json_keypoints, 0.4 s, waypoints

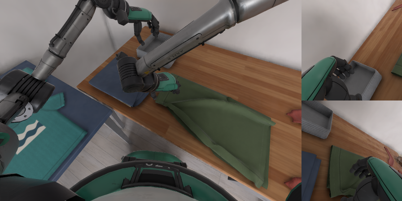R 393 -10 887, 5 -7 -100, 64 -77 9, 61, tips 15 9 125, 21 85 125, 4 85 126, -12 85 122, -28 88 109. L 604 66 984, 18 -20 -96, -57 78 -27, 50, tips 15 -14 124, 21 -79 125, 4 -80 125, -12 -80 121, -28 -82 110. Base. Head 6 52. Camera 135 7 1261, 50 6 -86, 10 -100 -1
{"right": {"points": [387.1, -1.8, 1006.9, 367.5, 21.3, 883.9, 419.4, -41.1, 890.9], "thumb": [14.5, 8.6, 124.5], "index": [21.2, 84.9, 125.4], "middle": [3.9, 85.2, 125.5], "ring": [-12.4, 85.4, 121.8], "little": [-27.9, 88.3, 109.3]}, "left": {"points": [582.6, 90.2, 1099.4, 583.9, 93.0, 974.4, 623.7, 38.3, 993.3], "thumb": [14.7, -14.3, 124.4], "index": [20.9, -79.4, 125.2], "middle": [4.1, -79.6, 125.5], "ring": [-12.4, -80.0, 121.3], "little": [-28.0, -81.9, 109.6]}, "base": [0.0, 0.0, 0.000], "head": [0.100, 0.900]}

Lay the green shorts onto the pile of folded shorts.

{"right": {"points": [386.8, 0.5, 990.9, 367.0, 23.7, 867.3, 421.7, -40.9, 875.6], "thumb": [14.5, 7.1, 124.5], "index": [21.1, 86.6, 125.4], "middle": [3.9, 86.6, 125.5], "ring": [-12.4, 87.8, 121.8], "little": [-27.8, 88.7, 109.4]}, "left": {"points": [570.2, 24.7, 1048.1, 569.5, 36.7, 923.5, 582.0, -32.3, 937.2], "thumb": [14.8, -13.6, 124.4], "index": [20.9, -79.7, 125.2], "middle": [4.1, -80.3, 125.5], "ring": [-12.3, -80.2, 121.4], "little": [-27.9, -82.1, 109.6]}}
